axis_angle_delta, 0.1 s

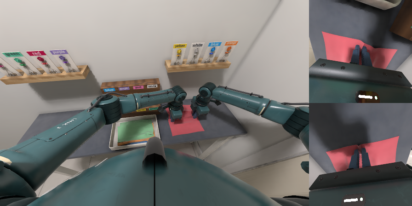R 482 -250 14, 0 1 -100, -99 -14 0, 9. L 456 -108 14, 0 0 -100, 99 15 0, 8. Base. Head 0 48. Camera 107 1 544, 67 0 -74, 0 -100 0

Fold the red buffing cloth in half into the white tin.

right position: -0.1 -0.1 -0.4; rotation: 0.03 1.00 0.02 0.5; gripper: 0.6
left position: 0.2 0.1 -0.4; rotation: 0.00 0.00 1.00 0.5; gripper: 0.5
base: 0.0 0.0 0.0
head: -0.1 -0.1
